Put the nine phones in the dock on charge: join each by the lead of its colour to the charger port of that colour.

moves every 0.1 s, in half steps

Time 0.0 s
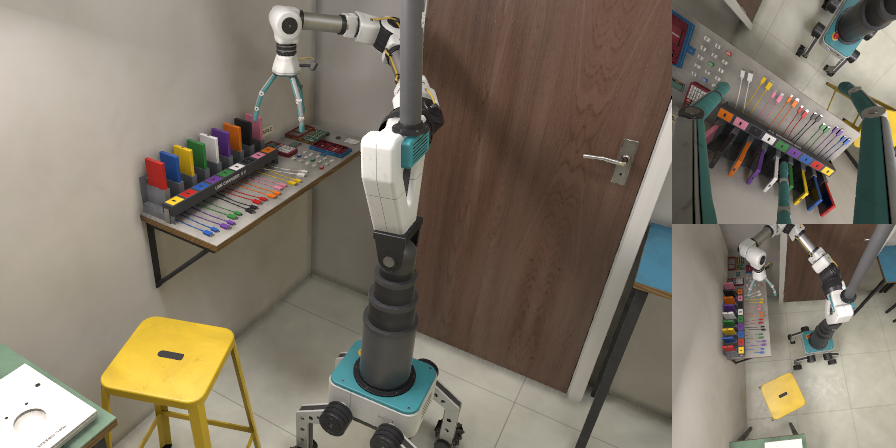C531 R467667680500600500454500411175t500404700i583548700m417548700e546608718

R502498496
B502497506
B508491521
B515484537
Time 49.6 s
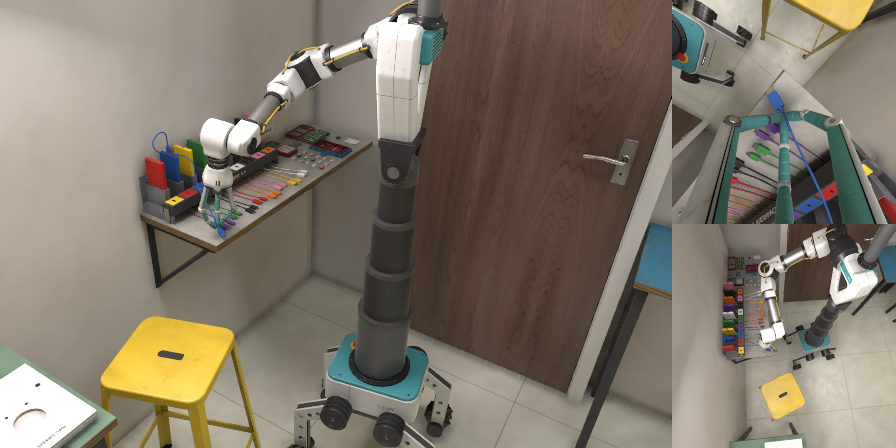C531 R422723612491599507406489533000t500496700i505504700m495503700e481626676

R620522483529466533500e524526519
R613540477535470545500e522546489
R591550476537476551500
R567554476535482553500
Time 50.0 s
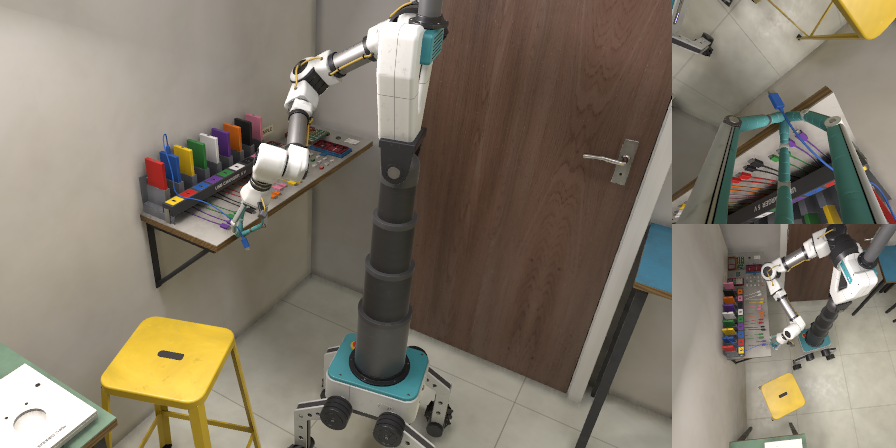C531 R440730610464590524409460509000t500496700i505504700m495503700e485632676

R534548485529488547500
R512542494523494537500t500506498
R500526498513498522500t500502499i496497498m504497498
R498512500t500495499i503501499m497501499
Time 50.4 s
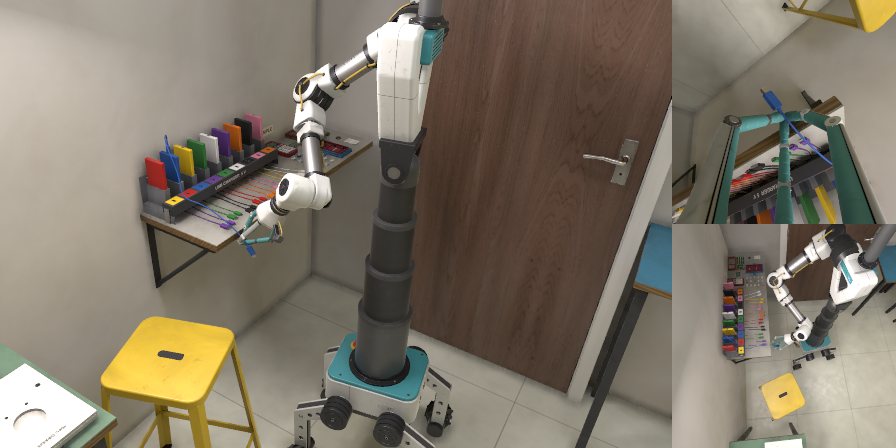C531 R441736609446577533418443500000t500495700i505503700m495503700e488641667

R498502498502500504500t500490500i508504500m492504500
Rt500491500
hold
Rt500498500i502501500
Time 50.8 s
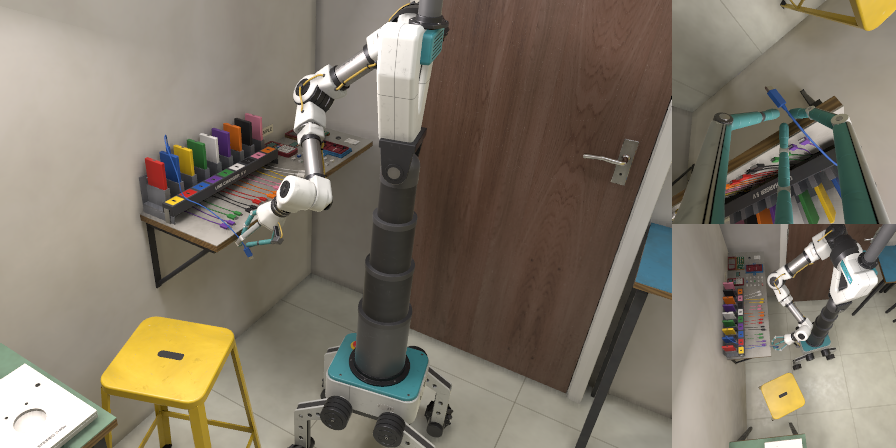C531 R441736609445577533419442500017t500485700i513507700m487507700e488642667

hold
hold
hold
hold
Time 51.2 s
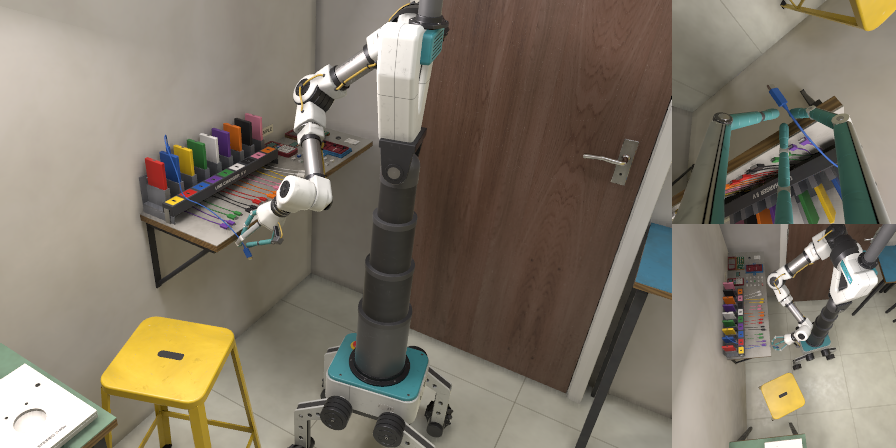C531 R441736609445577533419442500018t500485700i513508700m487507700e488642667

R500496498496504498500
R498496496492508496500
R494494496486514494500e498492512
R492494494482518490500
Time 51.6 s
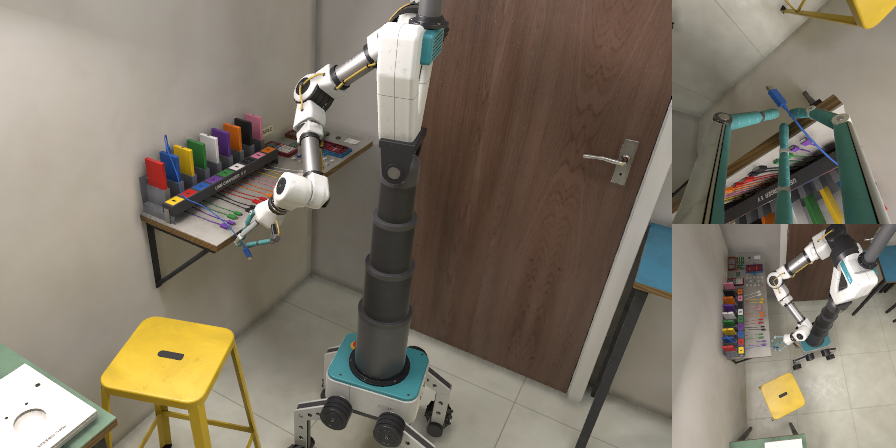C531 R441736609449580532417444507018t500485700i513508700m487507700e489642668

R490492494478522487500
R488492494476524485500
R488492494474526485500
R488492494474526485500
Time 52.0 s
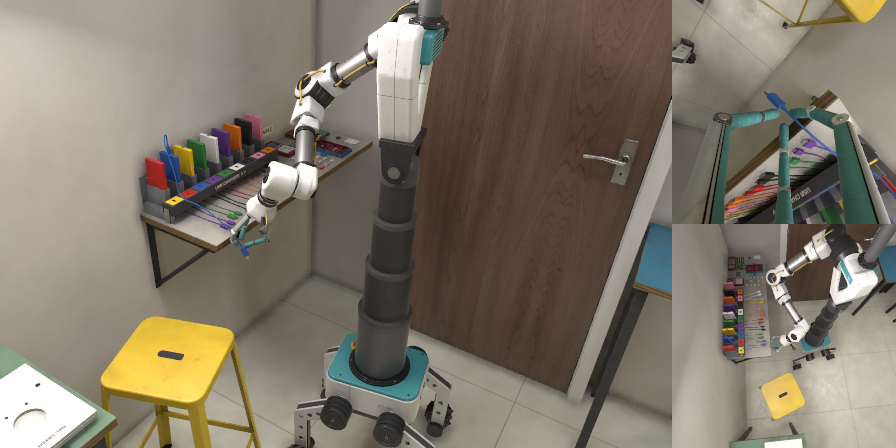C531 R439735608460588526415454526018t500485700i513508700m487507700e489641671

R490494494474524487500
R490494496476522489500
R492494496482518492500
R494494496486514494500
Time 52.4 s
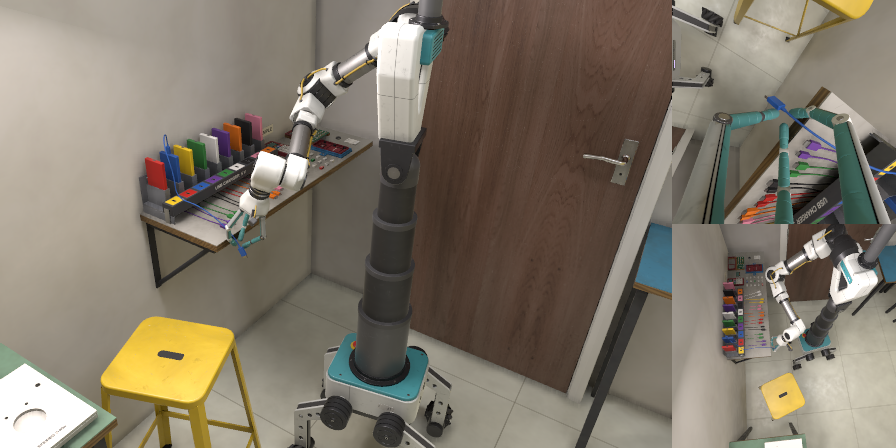C531 R438735607469593519417463542018t500485700i513508700m487507700e491641674

R498496496492508496500e498494508
R500498496
hold
hold
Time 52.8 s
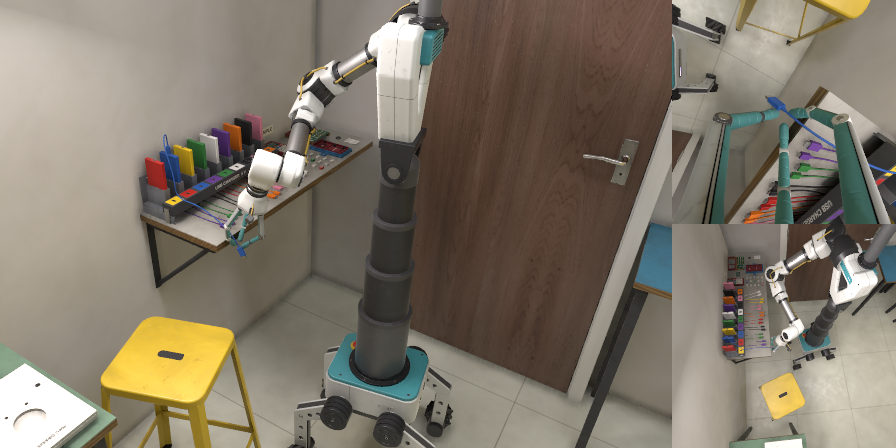C531 R438735607470594517418466545018t500485700i513508700m487507700e491640675

hold
R502498498504488504500
R504500498508476508500
R506500498514462512500
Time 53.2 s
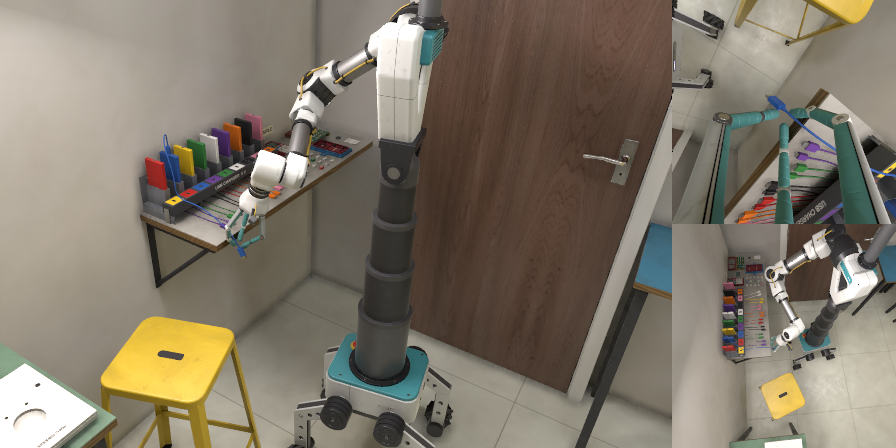C531 R438735607467593517415462538018t500485700i513508700m487507700e491640676

R508500496518450518500
R510502498521440523500e494480516
R510502498523434525500e498480520
R510502500523430525500e517498530
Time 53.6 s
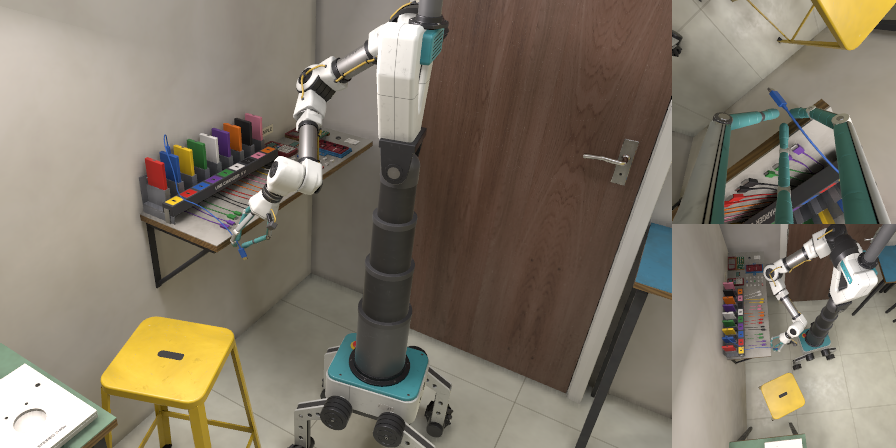C531 R438735606452586515413451507018t500485700i513508700m487507700e490638678

R510502500523430525500e543522541
R510502500523434523500e557534545
R508500500521440523500e559534545
R506500500518450518500e551526539
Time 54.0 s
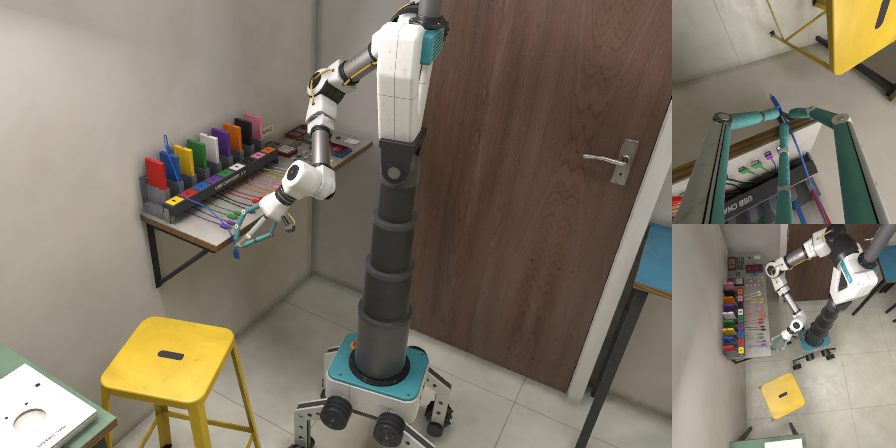C531 R439735606437578504425442468018t500485700i513508700m487507700e498642684

R504500500514462514500
R502500500508476510500
hold
hold
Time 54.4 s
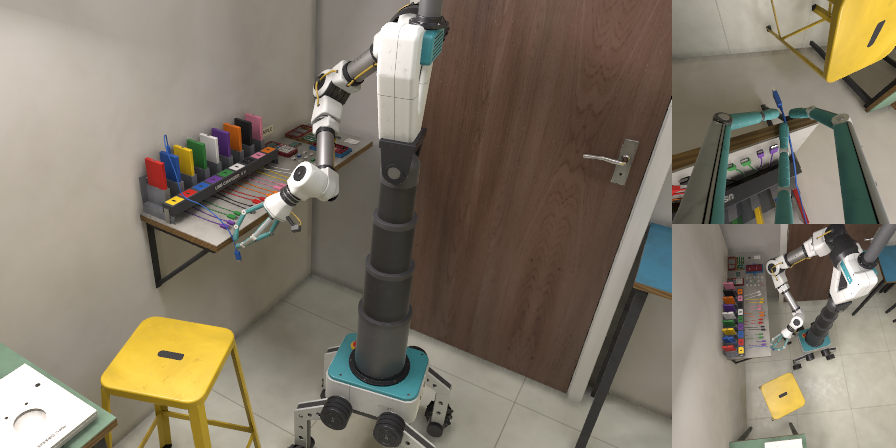C531 R439735606432573497436439452018t500485700i513508700m487507700e502643688

hold
hold
hold
hold
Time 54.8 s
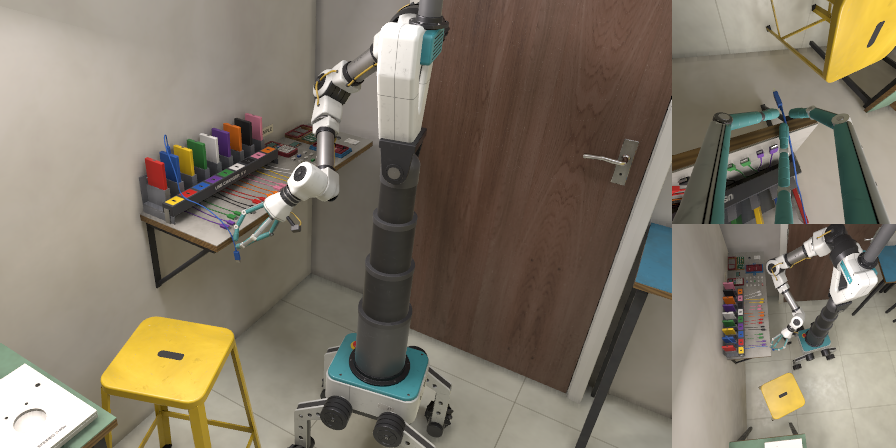C531 R439735606432573497437439452018t500485700i513508700m487507700e502643688

hold
hold
hold
R500500496494512498500t500502500i498499500m501499500
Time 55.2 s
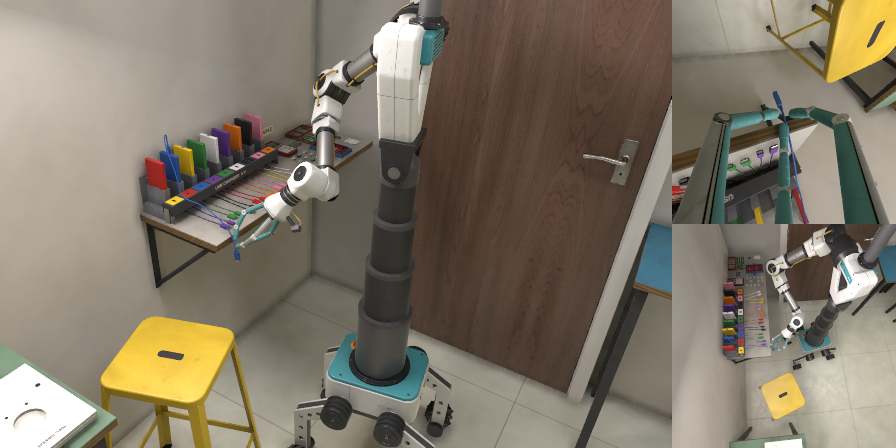C531 R439735606432573497437439452018t500485700i513508700m487507700e502643688

R498502494488524498500t500504499i495497498m506497498
R494506494480538496500t500502500i499499500m501499500
R492508494472550495500e525538475
R492510492466560495500e529542469
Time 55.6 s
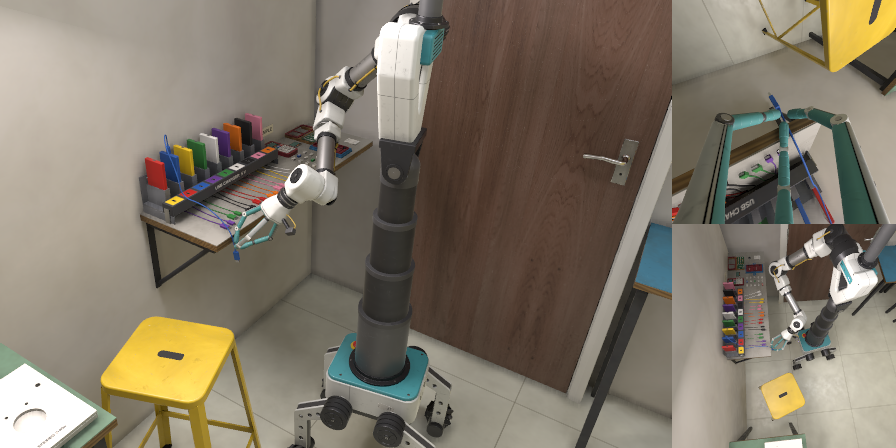C531 R438736605434575503427436476013t500487699i511506699m489506699e505648685

R490512494464568495500e529546463
R490512492464570491500e527546459
R488512494466570489500e521542454
R486508494476566481500e505530446
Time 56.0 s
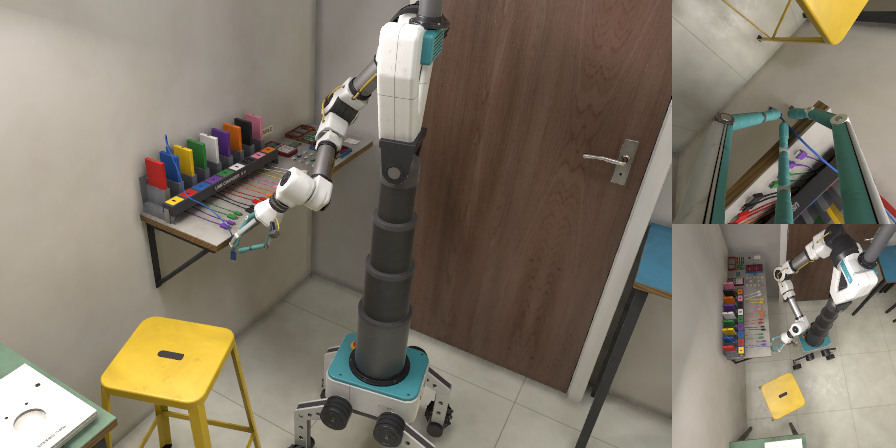C531 R436738605440579511422439515014t500487700i512506699m489506700e509655678

R486504494485560474500e489520440
R490500492493548472500e481510442
R494498494497536476500t500503500i498499500m503499500e479506453
R498498494500520484500t500505500i496498500m505498500
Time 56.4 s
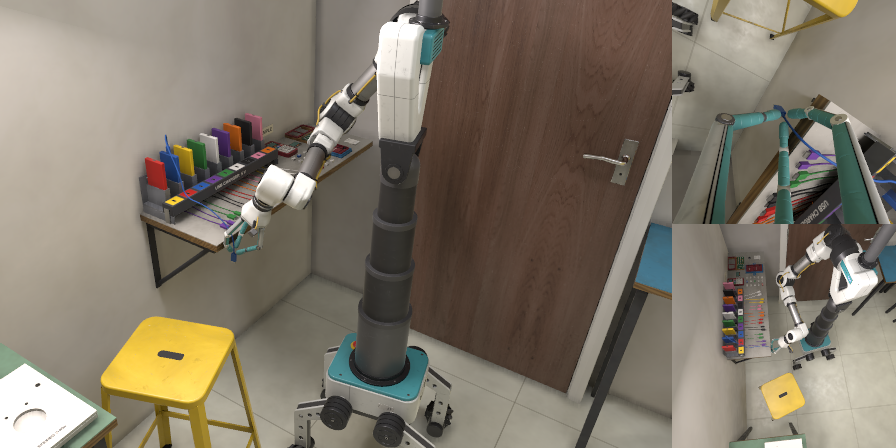C531 R435740605457588522423452543013t500488700i511506699m489506700e507658669

R500498498500510492500t500505500i496498500
Rt500505500i496498500m505497500
Rt500505500i496498500m505497500
Rt500505500i495497500m505497500
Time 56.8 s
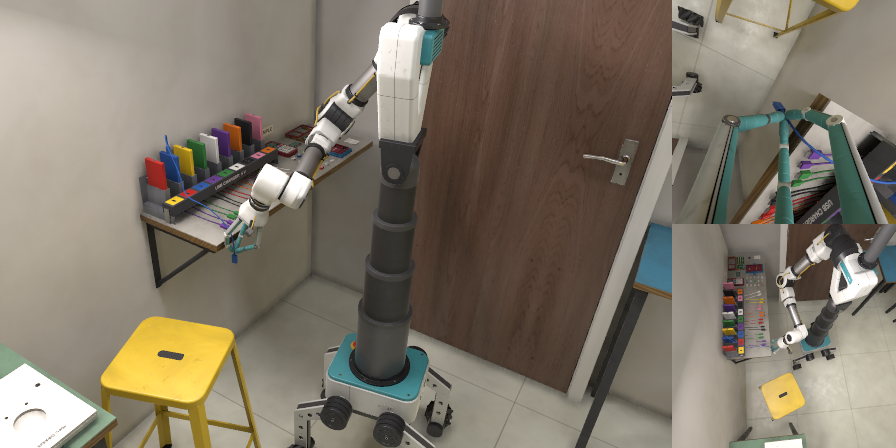C531 R435740605461589523424455546002t500495700i508504700m494504700e506658667

R502496496t500505500i494497500m506497500
R504486494t500506500i493497499m507496499
R508476492t500506499i492496498
R510468492t500505498i492496497m508495497
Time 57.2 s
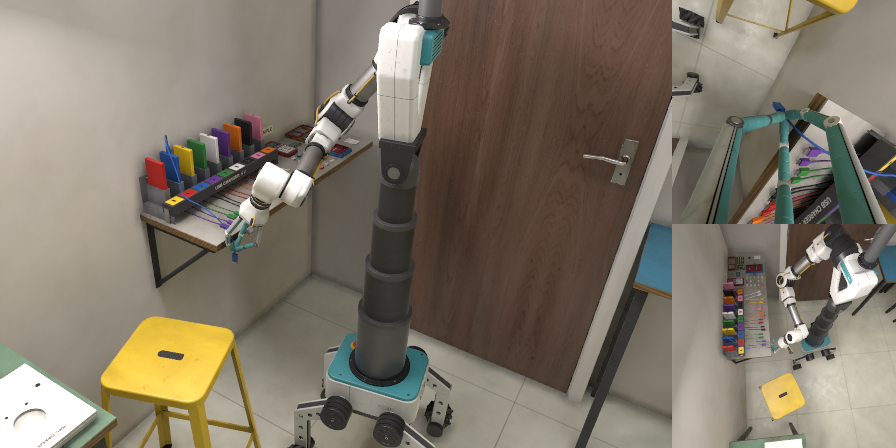C531 R436738605461589523424455546000t500496701i507504702m494504702e506658667

R512468492t500510496i486493494m514492494
R508476494t500512495i483491493m517490493
Rm517490492
hold
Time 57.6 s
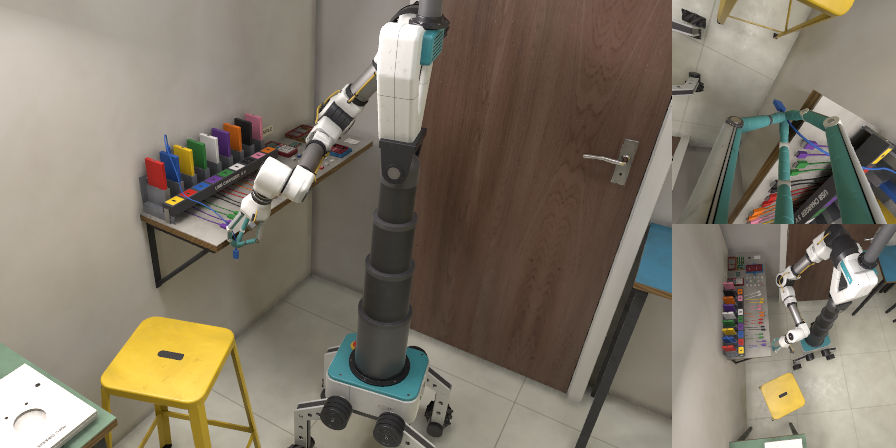C531 R437734604461589523424455546000t500497700i506504701m495503702e506658668

R502498498
hold
hold
hold
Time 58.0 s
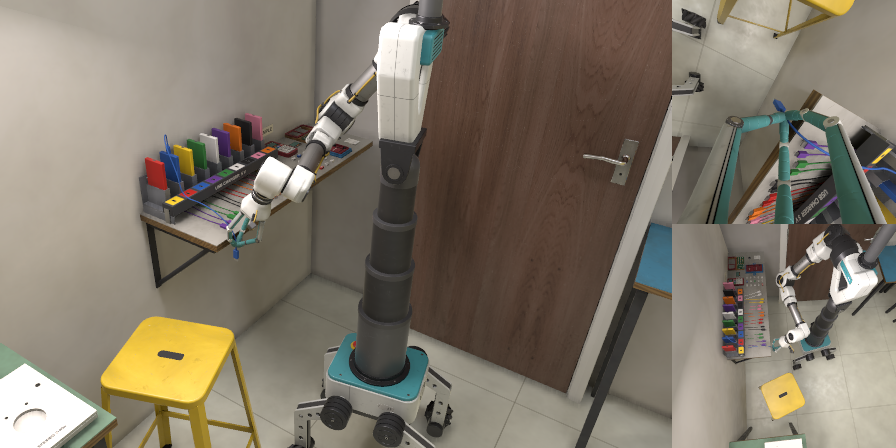C531 R437734604461589523424455546000t500497700i506504701m495503702e506658668

R508482492500500498500t500517493i478487489m523487489
R516464488498500494500t500523489i470483484m530482483
R528438481494500490500t500523489i470482483m531482483e492488510
R535418479492500488500e490486512
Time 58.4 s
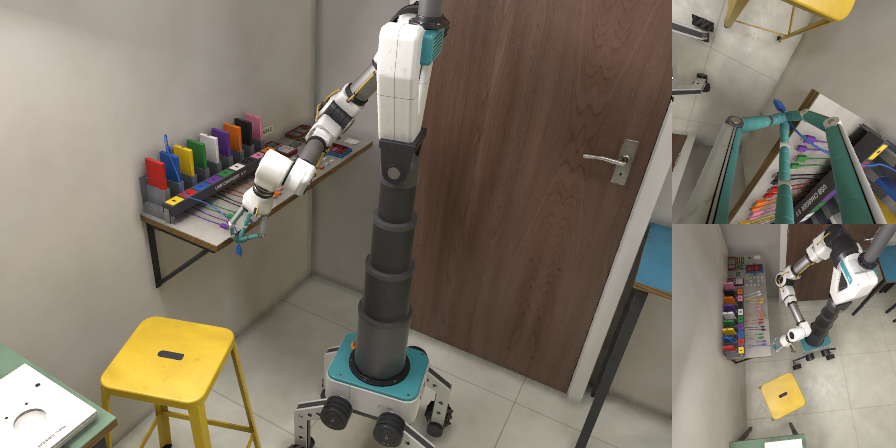C531 R440728602464591521422459547000t500499699i505504701m495504701e505658668

R532400487490500484500e486482516
R522390499490502482500e483478522
R497392526490502482500e479470534
R475402549492502484500e479462544
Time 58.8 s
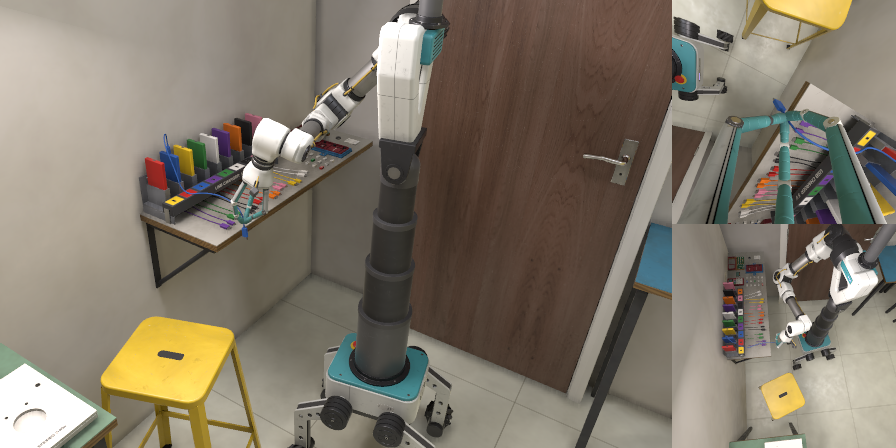C531 R444711603473595516419469550000t500499699i505504701m495504701e503654672

R452420571494500488500e481456554
R440432583494500490500e485454556
R432442586496502492500e487452556
R430446588496502492500e487452552
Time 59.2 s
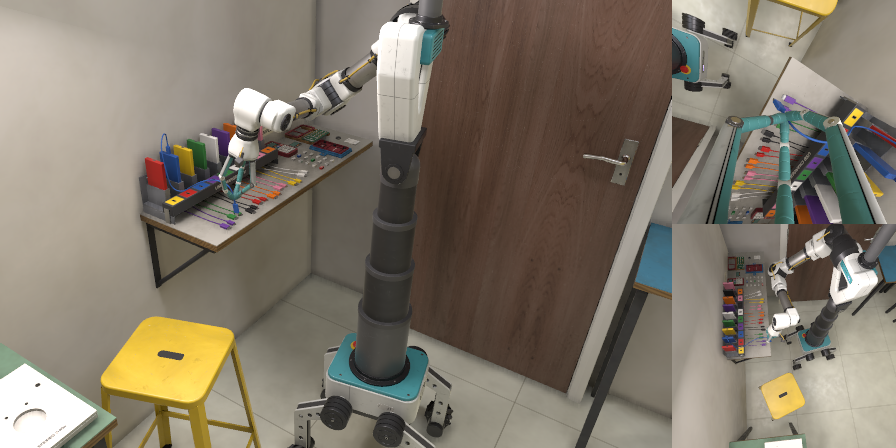C531 R434700617479597513417476551000t500499699i505504701m495504701e500647681

R430448588496502492500e485452548
R430450588e487454544
R428454588502502498500e487454538
R426460588506502504500e489458534
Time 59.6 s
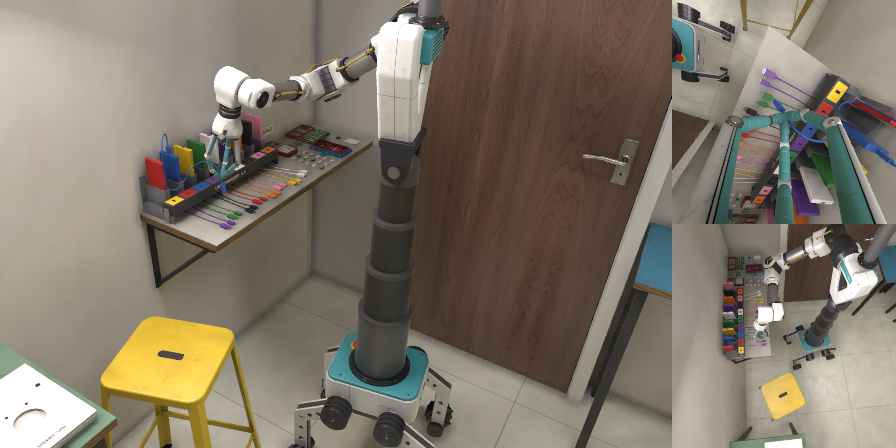C531 R422692633482598512417479552000t500499699i505504701m495504701e497639688

R424470586514502512500e489462528
R426480584520502518500
R430492578523502525500
R434504568525502525500
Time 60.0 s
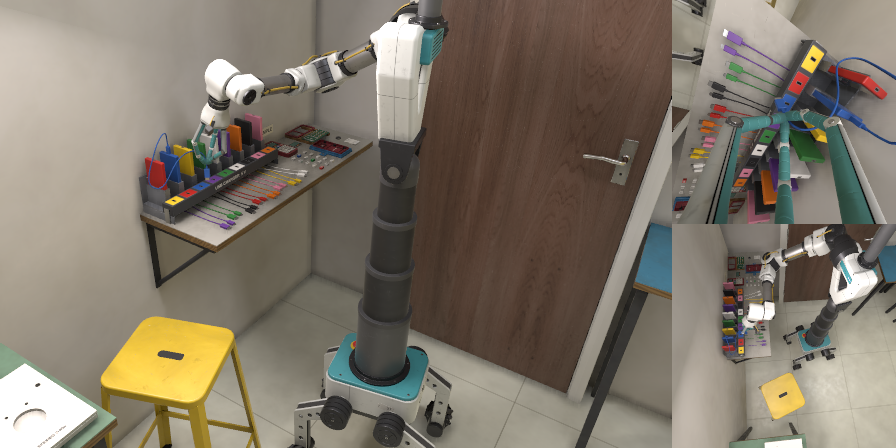C531 R409689648473594522421465550000t500499699i505504701m495504701e496633692

R451518549520500520500
R467528529514500512500
R486522514
hold
